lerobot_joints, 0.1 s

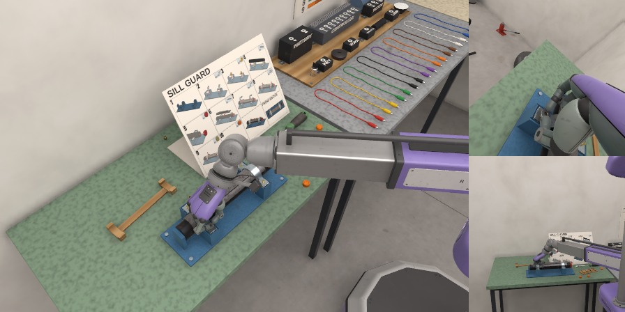R joints -32 86 231 32 -67 -63, 646 486 69, 0 0 -100, 6 100 0, 0, tips 18 35 104, 19 60 105, 7 33 71, -8 28 65, -17 31 58. Torso joints 668. Base. Camera 250 814 929, 45 -48 -75, -75 -66 -2
{"j1.pos": -31.7, "j2.pos": 86.2, "j3.pos": 231.1, "j4.pos": 32.3, "j5.pos": -66.7, "j6.pos": -62.7, "grip.pos": 0, "thumb_x.pos": 17.7, "thumb_y.pos": 34.7, "thumb_z.pos": 104.2, "index_x.pos": 19.0, "index_y.pos": 60.1, "index_z.pos": 104.8, "middle_x.pos": 6.7, "middle_y.pos": 33.0, "middle_z.pos": 71.1, "ring_x.pos": -7.7, "ring_y.pos": 28.3, "ring_z.pos": 65.3, "little_x.pos": -17.1, "little_y.pos": 30.6, "little_z.pos": 57.8, "t1.pos": 668.1, "forward.pos": 0.0, "left.pos": 0.0, "turn_left.pos": 0.0}

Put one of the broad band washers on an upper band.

{"j1.pos": -31.7, "j2.pos": 86.0, "j3.pos": 231.7, "j4.pos": 32.4, "j5.pos": -66.5, "j6.pos": -62.8, "grip.pos": 0, "thumb_x.pos": 17.5, "thumb_y.pos": 38.9, "thumb_z.pos": 102.0, "index_x.pos": 19.9, "index_y.pos": 54.6, "index_z.pos": 101.9, "middle_x.pos": 6.7, "middle_y.pos": 32.6, "middle_z.pos": 71.9, "ring_x.pos": -7.9, "ring_y.pos": 28.4, "ring_z.pos": 64.6, "little_x.pos": -16.7, "little_y.pos": 30.6, "little_z.pos": 58.5, "t1.pos": 668.1, "forward.pos": 0.0, "left.pos": 0.0, "turn_left.pos": 0.0}
